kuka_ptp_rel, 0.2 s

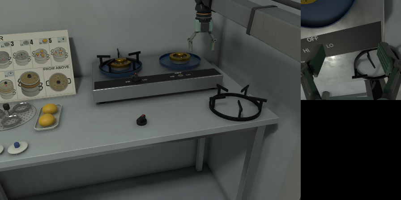R joints -6 96 211 211 0 -96 17, 921 96 179, 0 0 -100, -19 -98 0, 84. Torso joints 639. Camera -70 530 531, 85 -17 -50, -21 -98 -3

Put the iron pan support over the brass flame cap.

PTP_REL {A1 1.07, A2 -0.32, A3 -22.1, A4 -22.1, A5 0.01, A6 0.19, A7 3.20}
